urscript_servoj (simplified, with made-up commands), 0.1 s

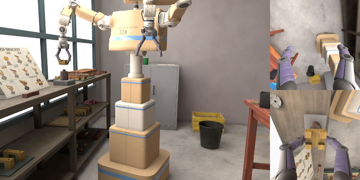R joints -35 124 6 115 -48 12 30, 302 -471 996, 1 0 -100, -22 98 0, 47, tips 0 -31 145, 0 32 146. L joints 110 34 -105 97 -84 15 -119, 411 273 1066, 0 0 -100, 0 -100 0, 126, tips 0 75 146, 0 -74 147. Torso joints 592. Base. Camera 1616 779 1078, -89 -43 -17, -44 90 1
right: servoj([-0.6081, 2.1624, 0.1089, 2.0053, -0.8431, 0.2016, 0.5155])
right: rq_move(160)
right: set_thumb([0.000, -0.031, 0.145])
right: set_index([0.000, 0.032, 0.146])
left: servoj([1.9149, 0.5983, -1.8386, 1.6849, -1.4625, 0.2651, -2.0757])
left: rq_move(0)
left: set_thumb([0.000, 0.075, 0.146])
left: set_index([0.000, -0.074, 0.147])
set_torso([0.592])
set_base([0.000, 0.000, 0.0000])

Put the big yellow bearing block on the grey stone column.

right: servoj([-0.6862, 2.1446, 0.1200, 1.9917, -0.7948, 0.1479, 0.4985])
right: rq_move(190)
right: set_thumb([0.000, 0.002, 0.132])
right: set_index([0.000, -0.016, 0.122])
left: servoj([1.9149, 0.5988, -1.8384, 1.6861, -1.4625, 0.2652, -2.0747])
set_base([0.000, 0.000, -0.0001])
